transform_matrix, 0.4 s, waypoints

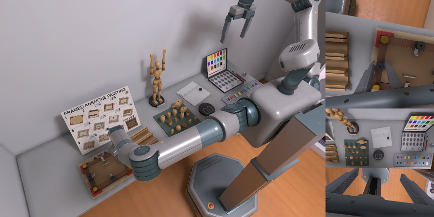R 442 -22 601, 0 0 -100, 0 -100 0, 128. L 327 702 51, 0 0 -100, -42 91 0, 33. Base. Camera -229 780 1132, 56 -33 -76, -46 -89 5
right matrix: 1.000 0.000 -0.003 0.442 0.000 -1.000 -0.001 -0.022 -0.003 0.001 -1.000 0.601; gripper: 0.128
left matrix: -0.906 -0.424 -0.004 0.327 -0.424 0.906 -0.001 0.702 0.004 0.001 -1.000 0.051; gripper: 0.033
base: 0.000 0.000 0.000

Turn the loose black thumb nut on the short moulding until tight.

left matrix: -0.670 -0.742 0.000 0.326 -0.742 0.670 -0.004 0.702 0.003 -0.003 -1.000 0.051; gripper: 0.038
